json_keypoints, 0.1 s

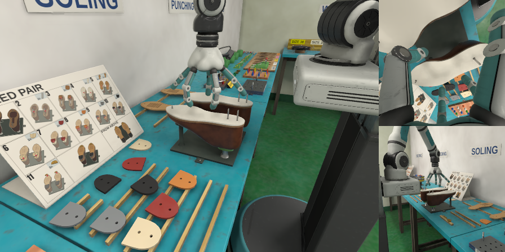R 406 214 986, 1 1 -100, -15 99 1, 96, tips 0 -56 147, 113 -36 129, 33 45 147, -33 45 147, -113 -37 129. Base. Camera 208 773 1209, 36 -80 -48, -91 -40 -1
{"arm": {"points": [404.7, 212.6, 1105.9, 415.1, 156.3, 985.6, 397.7, 270.8, 986.2], "thumb": [0.0, -56.4, 146.6], "index": [112.5, -36.5, 129.1], "middle": [32.7, 44.8, 146.8], "ring": [-32.7, 45.3, 146.9], "little": [-112.8, -36.6, 129.1]}, "base": [0.0, 0.0, 0.000]}

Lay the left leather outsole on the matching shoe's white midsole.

{"arm": {"points": [435.6, 166.8, 1106.1, 446.1, 109.6, 986.0, 428.5, 225.1, 986.3], "thumb": [0.0, -56.7, 146.5], "index": [112.1, -36.3, 129.0], "middle": [32.9, 45.3, 146.8], "ring": [-33.2, 45.8, 146.9], "little": [-112.2, -36.8, 129.8]}, "base": [0.0, 0.1, 0.000]}
